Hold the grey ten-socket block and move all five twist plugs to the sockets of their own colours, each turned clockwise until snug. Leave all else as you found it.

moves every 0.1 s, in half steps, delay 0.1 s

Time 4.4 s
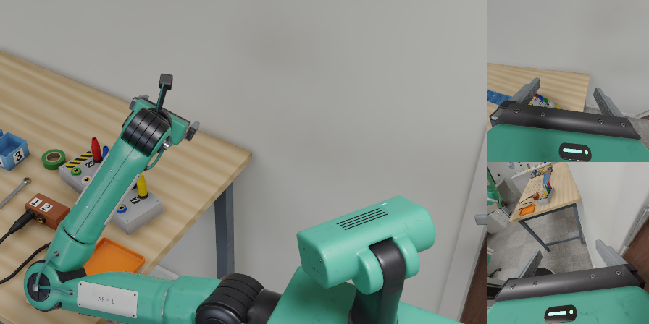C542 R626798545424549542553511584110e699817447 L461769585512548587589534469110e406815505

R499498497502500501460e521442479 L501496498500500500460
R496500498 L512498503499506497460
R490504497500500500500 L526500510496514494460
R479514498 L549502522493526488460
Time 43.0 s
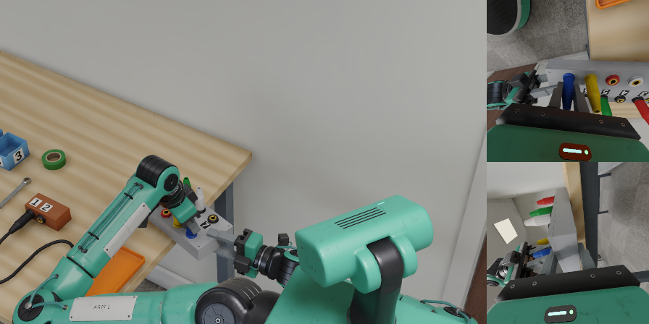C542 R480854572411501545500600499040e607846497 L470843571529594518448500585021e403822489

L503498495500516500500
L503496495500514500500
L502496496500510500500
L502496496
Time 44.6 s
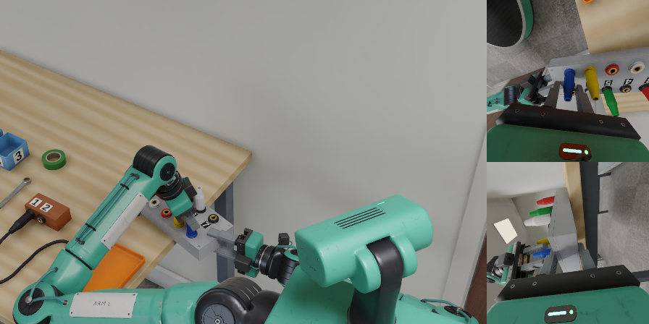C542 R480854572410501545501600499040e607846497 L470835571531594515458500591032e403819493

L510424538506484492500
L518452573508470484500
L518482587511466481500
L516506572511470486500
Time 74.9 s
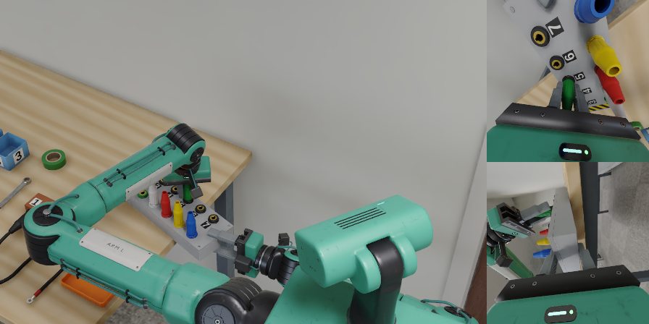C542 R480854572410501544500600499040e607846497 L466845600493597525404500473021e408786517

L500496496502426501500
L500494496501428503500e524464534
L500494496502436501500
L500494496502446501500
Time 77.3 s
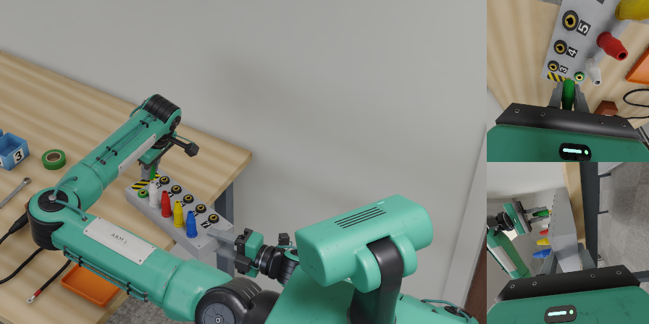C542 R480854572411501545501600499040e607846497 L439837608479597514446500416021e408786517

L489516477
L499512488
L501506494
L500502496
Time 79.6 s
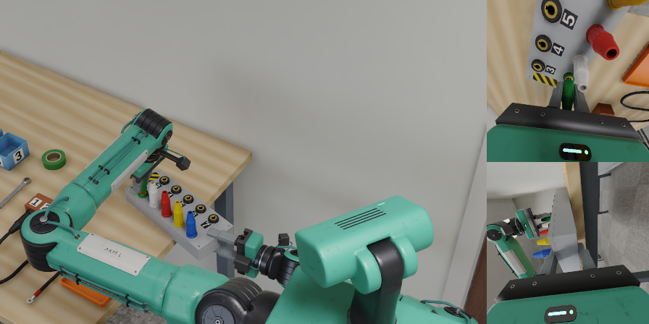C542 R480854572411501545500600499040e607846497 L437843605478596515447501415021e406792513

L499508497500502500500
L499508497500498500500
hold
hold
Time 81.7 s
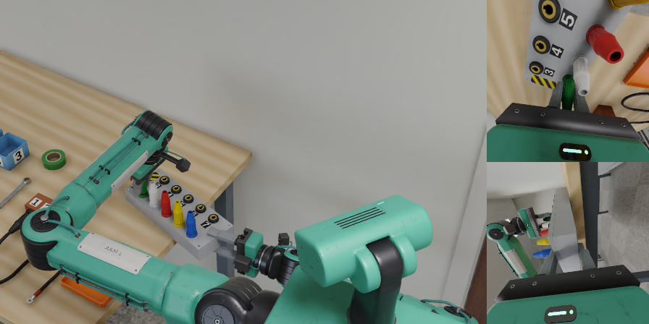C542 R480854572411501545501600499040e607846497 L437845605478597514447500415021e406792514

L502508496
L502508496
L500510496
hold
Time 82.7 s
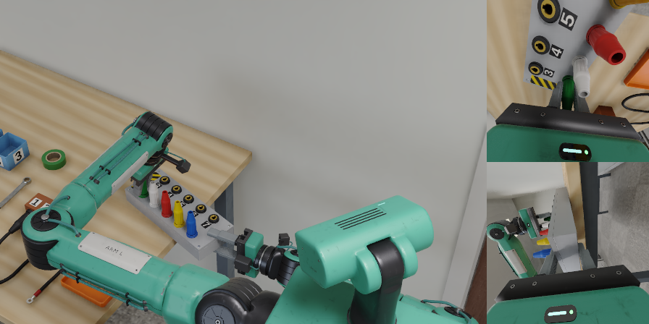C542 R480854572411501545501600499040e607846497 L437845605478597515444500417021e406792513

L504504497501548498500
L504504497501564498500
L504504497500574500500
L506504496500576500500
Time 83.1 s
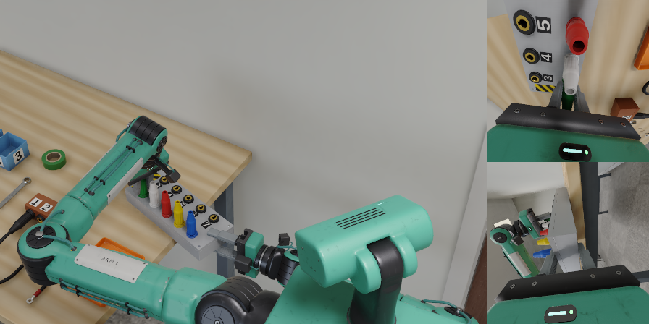C542 R480854572411501545501600499040e607846497 L437845605487596523414500448021e404800509

L506502496500578500500e494524479
L504502495500578500500
L504502495498578499500
L504502495498578499500
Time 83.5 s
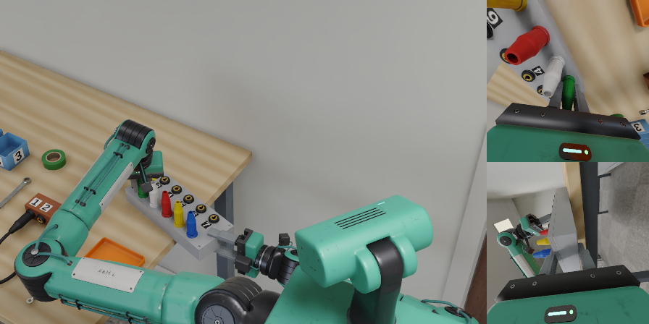C542 R480854572411501545501600499040e607846497 L438845605501596527400500502021e404806505

L504500495500578500500
L504500493500578500500
L504500493500574500500
L504500493498570499500
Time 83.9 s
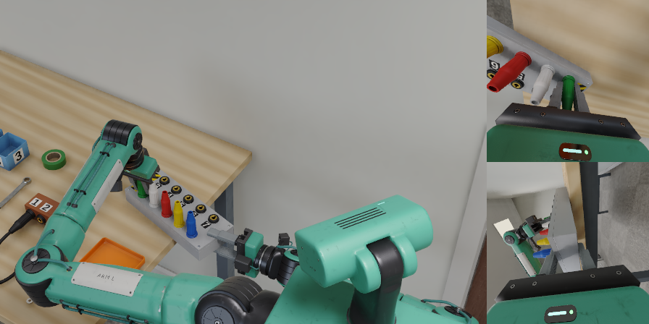C542 R480854572411501545501600499040e607846497 L439845605515596522417500555021e404807504

L503500495498562499500e502476514
L501500494500550500500
L501500494499534502500
L500500496499522502500
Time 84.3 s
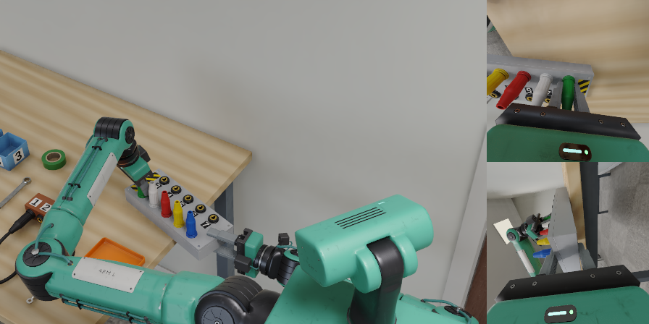C542 R480854572411501545501600499040e607846497 L439846605522596515441500581021e404804506

L500496496500518500500
L500494496500516500500
hold
hold
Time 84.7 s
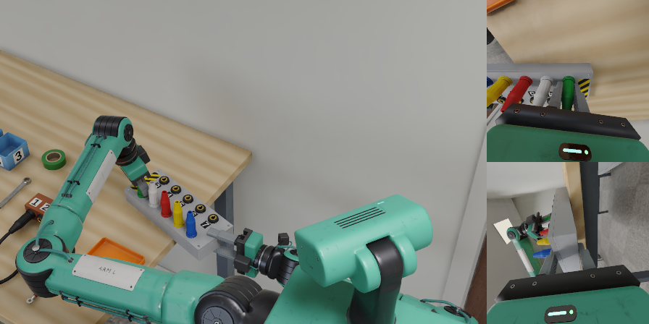C542 R480854572411501545501600499040e607846497 L439846605523596513448501585021e404803507

hold
R502494496502500501536 L502496496
L502498496
hold
hold
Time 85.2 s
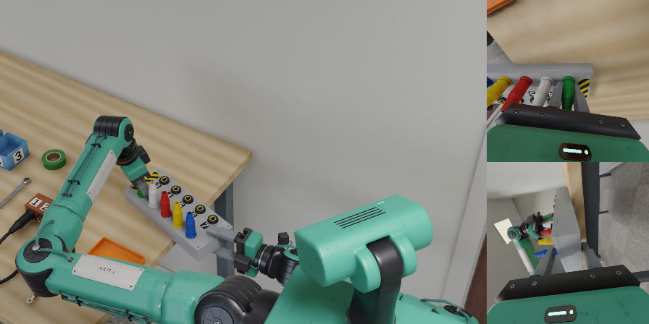C542 R480853572411501545500600499075e607846497 L439846605523596513449500586021e404803507

hold
L500498496
L496498498
L491498500
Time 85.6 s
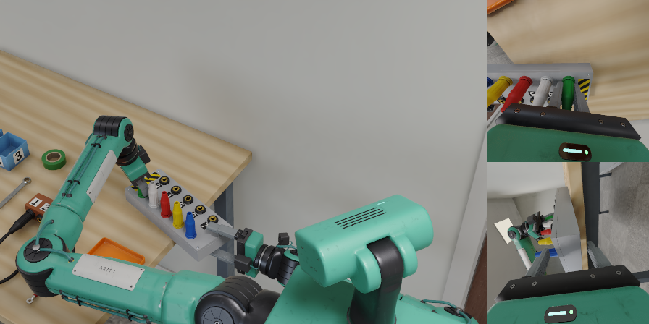C542 R480854572411500545500600500076e607846496 L439846605523596513449500586021e404803507

R506498496 L479498506
R512498493 L471498510
R522496486 L462498515
R532494480 L455498518
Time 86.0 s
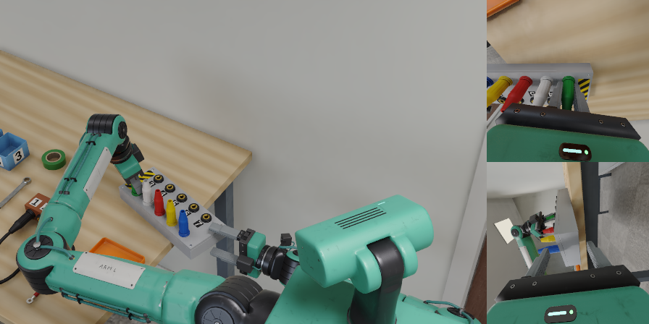C542 R482853570411500545500600500076e610847496 L433846607523596513449500586021e405801508

R543490476 L453498519
R545484471 L453498519
R547478467 L451498518
R547474467 L450498520
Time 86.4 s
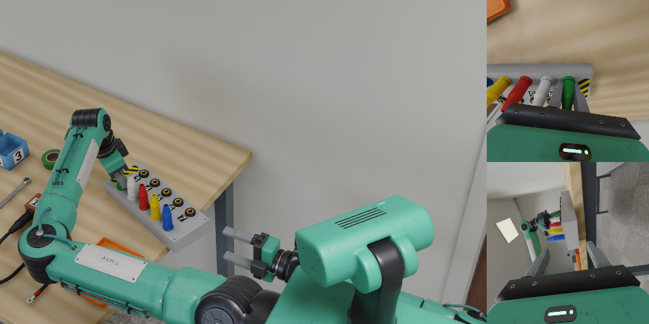C542 R492851565411501545500600499076e622847495 L423846612523596513449500586021e405796511

R544472468 L451498518
R540470468 L451498518
R532470471 L449498517
R527474477 L449498517e525448541
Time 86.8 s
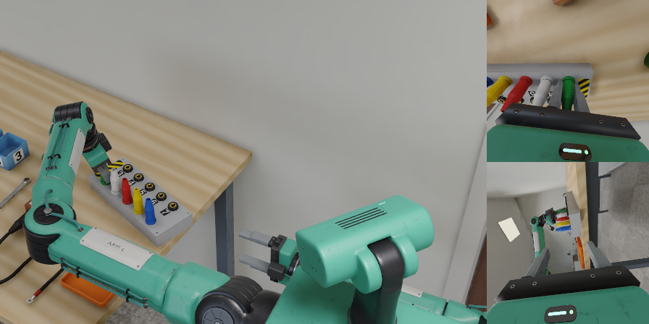C542 R500845558411501545500600500076e633845493 L412846617523596513449500586021e408786517

R517482484 L451496518e530458544
R510488489 L451496518
R505492494 L454496517
L460494514
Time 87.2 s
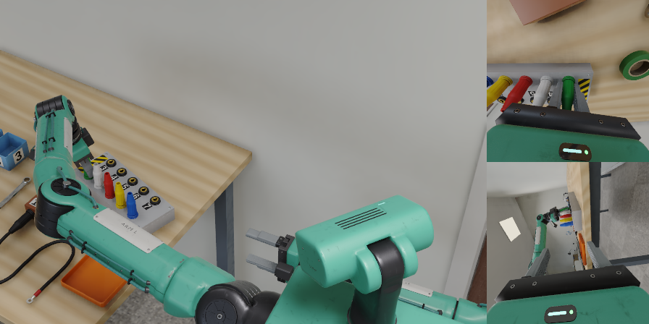C542 R503843556411501545500600499076e637844493 L401846622523596513449500586021e414779526

L468494511
L473494509
L485494504
L493494501
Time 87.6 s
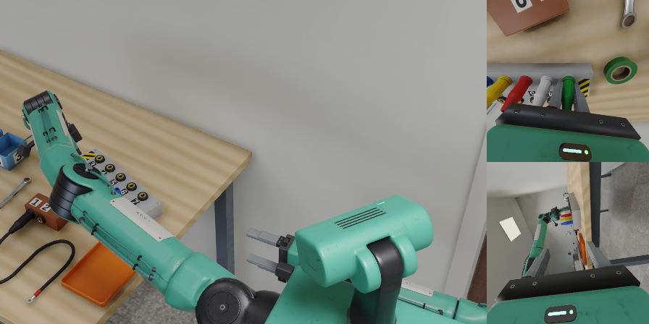C542 R503842557411501545500600499076e637844493 L395846625523596513449500586021e420778533

hold
hold
hold
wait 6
L502496492500500500511
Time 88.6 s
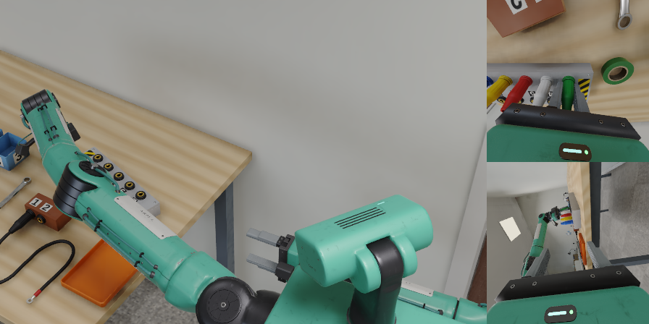C542 R503842556411501545500600499076e637844493 L395846626523596513450500586021e421779534

L502498492
L501494494
L503484495
L504460495
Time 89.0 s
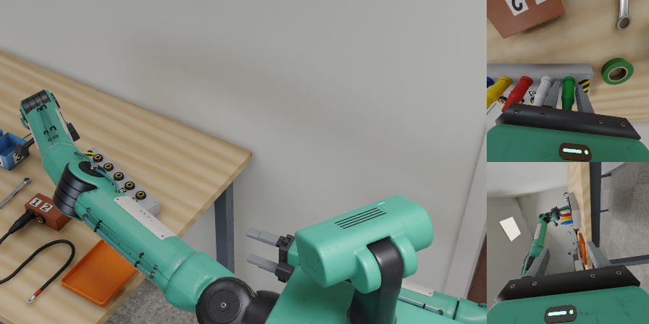C542 R503842556411501545500600499076e637844493 L395845626523596513450500586032e421778534

L503436495
L504412493
L507400490
L516414477
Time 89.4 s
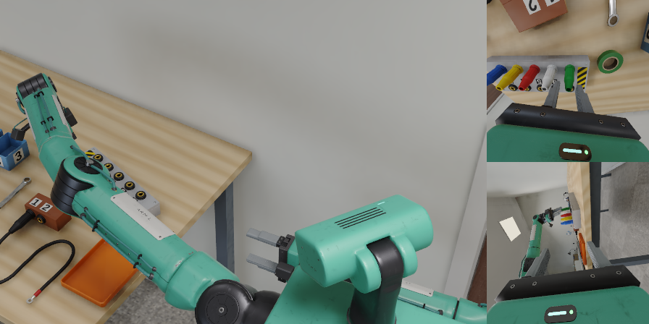C542 R503842556411500545500600500076e637844493 L395828625523596513449500586032e420773532

L526434461e457502450
L530448452e449534440
L535460446
L538474445498500499538
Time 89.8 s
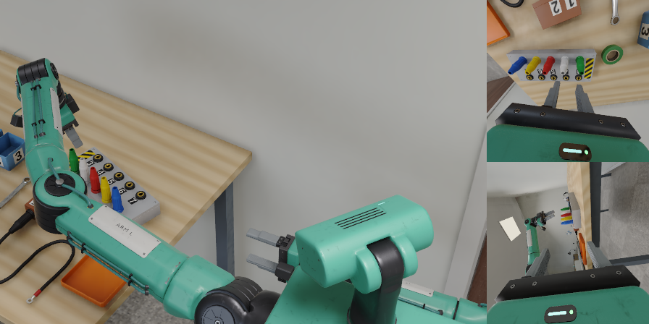C542 R503842556410500545500600500076e637844493 L400816616523596514449500586032e410778519

L529488459
L518494473
hold
L504498493500500500500
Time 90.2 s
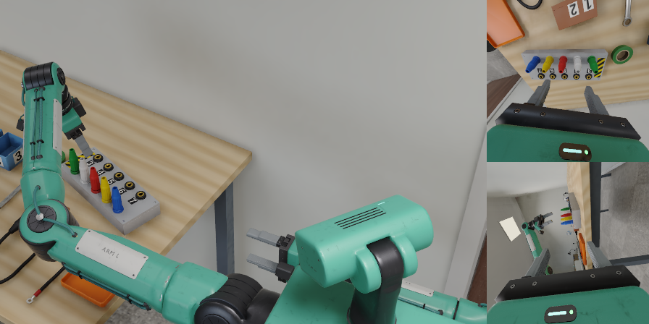C542 R503842556411501545500600499076e637844493 L404815611523596513449500586070e407787515

hold
hold
L502498496
hold
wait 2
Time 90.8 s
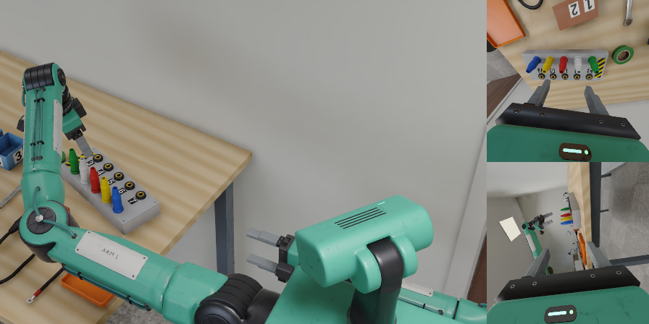C542 R503842556411500545500600500076e637844493 L404815611523596513449500586070e407787515

hold
hold
L503498495
hold
L502498496
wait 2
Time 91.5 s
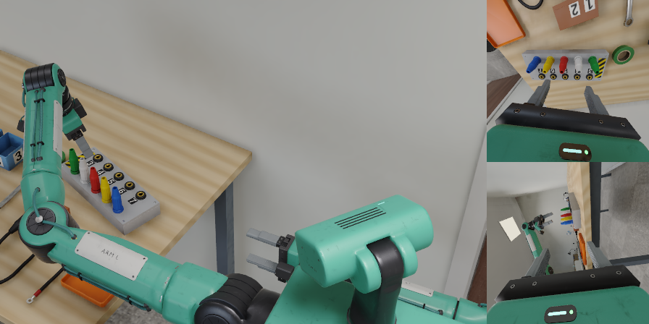C542 R503842556411500545500600500076e637844493 L404815611523596513449500586070e407788515

hold
hold
hold
hold
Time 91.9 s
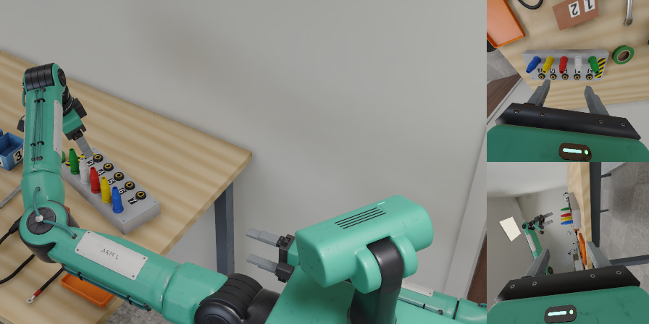C542 R503842556411500545500600500076e637844493 L404815611523596513449500586070e407788515

hold
hold
hold
hold
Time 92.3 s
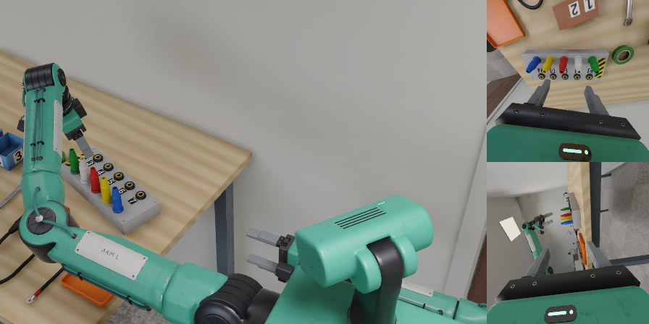C542 R503842556411500545500600500076e637844493 L404815611523596513449500586070e407788515

done
